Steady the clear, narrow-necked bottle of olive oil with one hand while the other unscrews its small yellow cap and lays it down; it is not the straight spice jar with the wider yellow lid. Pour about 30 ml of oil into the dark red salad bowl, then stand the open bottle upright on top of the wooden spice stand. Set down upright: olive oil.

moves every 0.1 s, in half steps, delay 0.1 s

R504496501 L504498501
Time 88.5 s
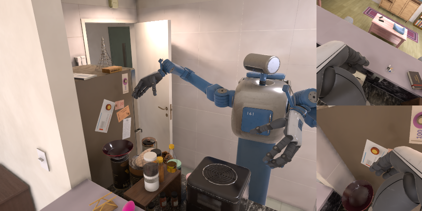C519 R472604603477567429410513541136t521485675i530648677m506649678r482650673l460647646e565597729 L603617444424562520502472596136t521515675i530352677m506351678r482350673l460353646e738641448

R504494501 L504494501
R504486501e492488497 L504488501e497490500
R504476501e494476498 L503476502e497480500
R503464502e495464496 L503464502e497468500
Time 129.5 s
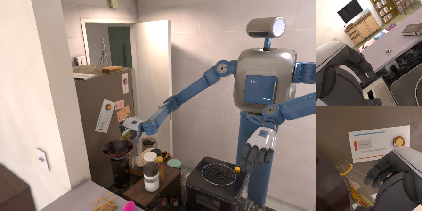C519 R438674592468577556427443537055t523527677i530602678m506605678r483603672l460601655e526638652 L601653457480597484562526575047t521468677i534400678m509400678r486443594l470444584e722546448

hold
hold
hold
hold
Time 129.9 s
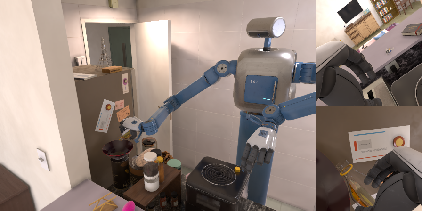C519 R438674592468577556427443537055t523527677i530602678m506605678r483603672l460601655e526638652 L601653457480597484562526575047t521468677i534400678m509400678r486443594l470444584e722546448

hold
hold
hold
hold
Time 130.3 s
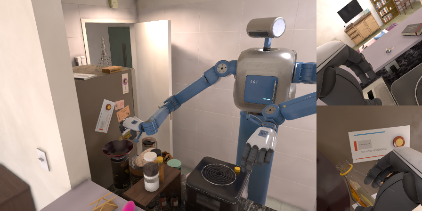C519 R438674592468577556427443537055t523527677i530602678m506605678r483603672l460601655e526638652 L601653457480597484562526575047t521468677i534400678m509400678r486443594l470444584e722546448

hold
hold
hold
R505492504496500502500
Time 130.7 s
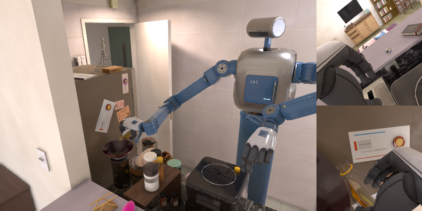C519 R438674592468577556427443537055t523527677i530602678m506605678r483603672l460601655e526638652 L601653457480597484562526575047t521468677i534400678m509400678r486443594l470444584e722546448

R506488505489500504500
R509480512479500511500
R512474517469500517500
R513468523463502522500
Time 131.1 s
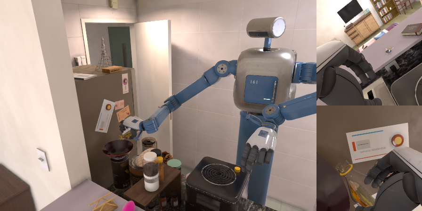C519 R439671593462581545430443544055t523527677i530602678m506605678r483603672l460601655e528638658 L601653457480597484562525575047t521468677i534400678m509400678r486443594l470444584e722546448

R514466524457502522500e525506552
R514466524456502524500e531508555
R514468524455500526500e537514554
R514472524455502526500e545522550
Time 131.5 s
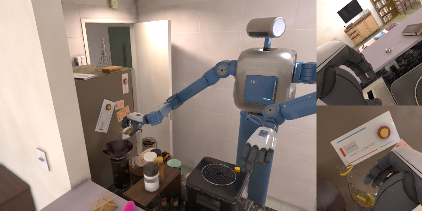C519 R440666596451584522438448559055t523527677i530602678m506605678r483603672l460601655e535640671 L601653458480597484562526574047t521468677i534400678m509400678r486443594l470444584e723546448

R518474522456502524500e551528545
R527476514457500522500e556530536
R540480501461498521500e556534529
R558486484465496519500e555538517
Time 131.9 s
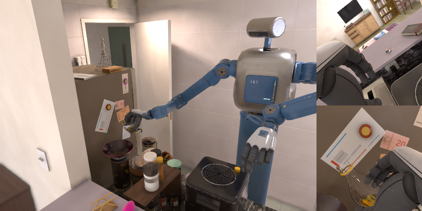C519 R443662597438578496445460573055t523527677i530602678m506605678r483603672l460601655e547646680 L601653457480597484562526575047t521468677i534400678m509400678r486443594l470444584e722546448

R574490467468492515500e553540511
R593496448471490511500e552540502
R604498434475486509500e548538494
R612502428477486507500e547538491
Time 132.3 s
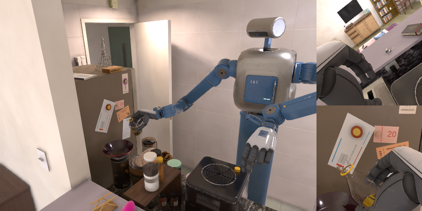C519 R460660586431568473443473577055t523527676i530602678m506605678r483603672l460601655e558653682 L601653457480597484562526574047t521468677i534400678m509400678r486443594l470444584e722546448

R612504428477484507500e549538490
R612504428475484506500e548536487
R613504426475482506500e548536487
R613504426475482506500e548536484
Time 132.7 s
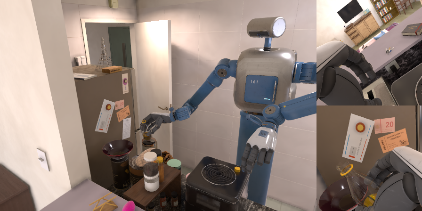C519 R479660573432560458437481575055t523527676i530602678m506605678r483603672l460601655e569661680 L601653457480597484562525575047t521468677i534400678m509400678r486443594l470444584e722546448

R613504426477482507500e549534482
R612504425477482507500e547532478
R609506422475482506500e547532476
R594512421478484506500e540532468
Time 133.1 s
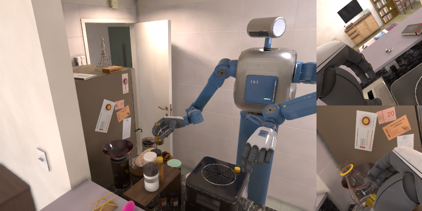C519 R504661555435546440429491570055t523527676i530602678m506605678r483603672l460601655e579667677 L601653457480597484562526575047t521468677i534400678m509400678r486443594l470444584e722546448

R580514420481486505500e533532457
R557520417486488505500e522530446
R537526417490492503500e512530436
R514532414494494501500e502528426
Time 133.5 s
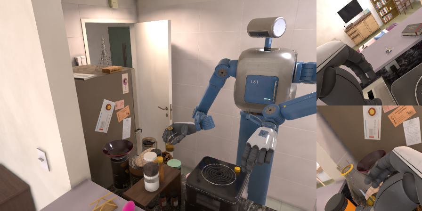C519 R515664540437538432425495566055t523527676i530602678m506605678r483603672l460601655e585674667 L601653457480597484562526575047t521468677i534400678m509400678r486443594l470444584e722546448

R501536414e497526419
R492538423e495520425
R494540437e495514438
R497544462e498508463
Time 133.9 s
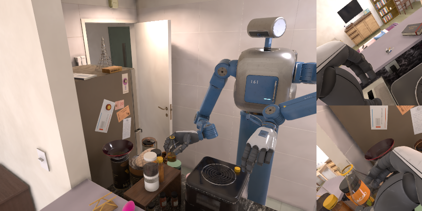C519 R515672524438536430424496565055t522527676i530602678m506605678r483603672l460601655e586678653 L601653457480597484562526575047t521468677i534400678m509400678r486443594l470444584e722546448

R501544483e501504483
R503540500e502502497
R502532504e501502498
R502524504e501502496
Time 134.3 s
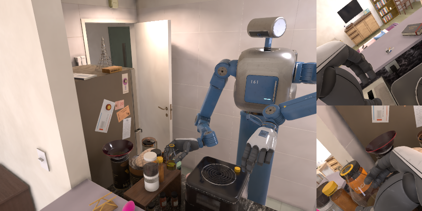C519 R515680520439536430424496565055t522527676i530602678m506605678r483603672l460601655e587679652 L601653457480597484562526575047t521468677i534400678m509400678r486443594l470444584e722546448

R502514501e499500494
R503508500
R502502501
R502500501
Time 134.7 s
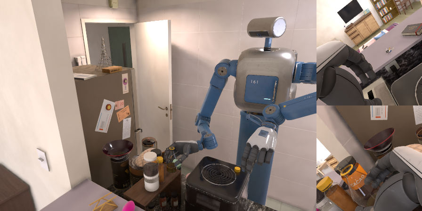C519 R514684520439537430424496564055t523527676i530602678m506605678r483603672l460601655e587679652 L601653457480597484562526575047t521468677i534400678m509400678r486443594l470444584e722546448

hold
hold
Rt501516498i499492499m500495499r500499500
Rt499500500i500499500m500499500r500500501
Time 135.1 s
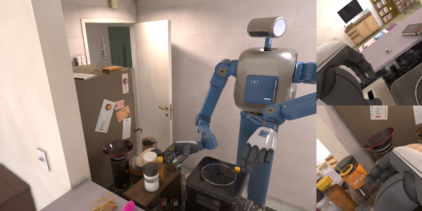C519 R514684520439537430424496564055t523527676i530602678m506605678r483603672l460601655e587679652 L601653457480597484562526575047t521468677i534400678m509400678r486443594l470444584e722546448

Rt500499500i500501500m500501500r500501500l500501500
hold
Rt500500499i500501500m500501500r500502499l500502500
R503498502i500501500m500501500r500502500l500502500
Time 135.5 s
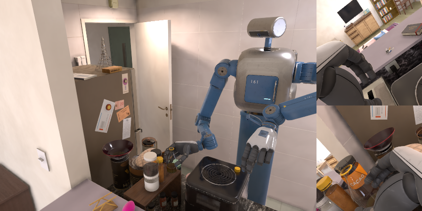C519 R514684520439537430424496564059t523525677i530604678m505607678r483604672l460601655e587679652 L601653457480597484562526575047t521468677i534400678m509400678r486443594l470444584e722546448

Rt500496500i500505500m500505500r500505500l500506500
Rt499492501i500511500m500508500r500508500l500512500
Rt499490501i500512500m500510500r500511500l501513500
Rt499494500m500506500
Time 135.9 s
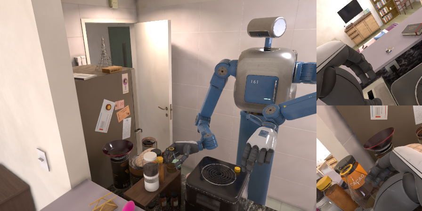C519 R515684520439537430424496564075t522518677i530614678m505615678r483613672l461613655e587679652 L601653457480597484562526575047t521468677i534400678m509400678r486443594l470444584e722546448

Rl500507500
Rl500505500
R504496505
R508494509
